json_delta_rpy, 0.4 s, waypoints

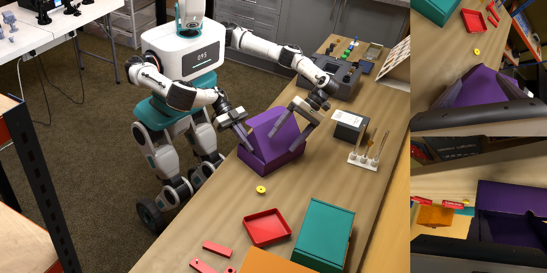R 498 -65 82, 91 -10 -41, 12 99 2, 2. L 577 10 122, -14 -65 -75, -50 -61 62, 102. Base. Camera 1157 -957 1064, -54 53 -65, 68 73 2

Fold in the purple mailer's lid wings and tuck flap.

{"right": {"position": {"x": -0.6, "y": 0.6, "z": -5.0}, "rotation": {"roll": 0.3, "pitch": 0.8, "yaw": 0.3}, "grip": 0.00}, "left": {"position": {"x": 1.6, "y": -0.3, "z": -13.5}, "rotation": {"roll": -1.8, "pitch": -0.2, "yaw": -1.4}, "grip": 0.97}}
